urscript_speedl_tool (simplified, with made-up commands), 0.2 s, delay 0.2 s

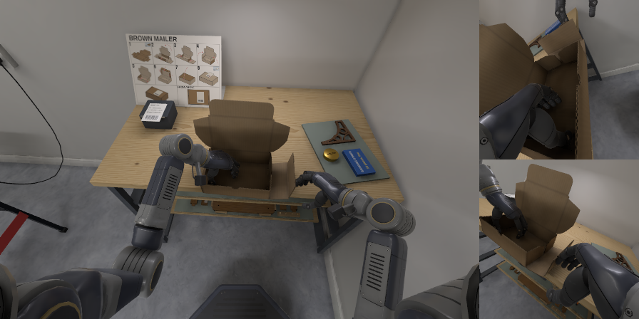R 191 553 300, -40 90 16, -17 -24 96, 52, tips 15 13 124, 22 80 126, 4 81 125, -12 81 122, -28 83 109. L -57 607 391, 0 100 1, -91 0 -41, 61, tips 15 -10 124, 21 -85 125, 4 -86 125, -12 -88 122, -27 -90 109. Base. Head 0 52. Camera 1474, 0 79 62, 100 0 0

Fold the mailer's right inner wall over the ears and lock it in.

right: speedl(in_tool([0.040, 0.087, -0.002, -0.18, -0.04, -1.13]), a=5)
right: rq_move(117)
right: set_thumb([0.000, 0.000, 0.000])
right: set_index([0.000, 0.000, 0.000])
right: set_middle([0.000, 0.000, 0.000])
right: set_ring([0.000, 0.000, 0.000])
right: set_little([0.000, 0.000, 0.000])
left: speedl(in_tool([0.000, 0.000, 0.000, 0.00, 0.00, 0.00]), a=5)
left: rq_move(84)
left: set_thumb([0.000, 0.000, 0.000])
left: set_index([0.000, 0.000, 0.000])
left: set_middle([0.000, 0.000, 0.000])
left: set_ring([0.000, 0.000, 0.000])
left: set_little([0.000, 0.000, 0.000])
set_base([0.000, 0.000, 0.00])
set_head([0.00, 0.00])
